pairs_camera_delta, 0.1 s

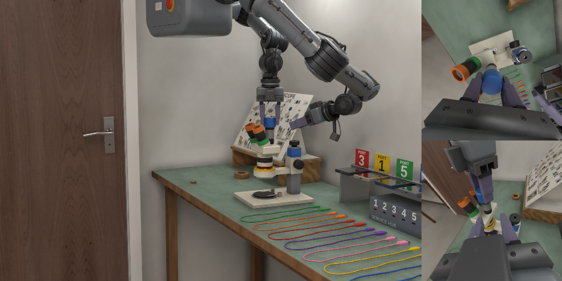R 301 -56 1835, -68 29 67, 66 -16 74, 38. L 212 -68 1889, 1 99 16, 99 2 -16, 42. Base. Camera 528, 0 -99 -16

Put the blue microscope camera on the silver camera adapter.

R: position x=-15 y=+8 z=+0 rotation rx=-0.9 ry=-1.6 rz=+1.7 | L: position x=+0 y=+0 z=+0 grip=-10 | base forward=+0 left=+0 turn_left=+0.0
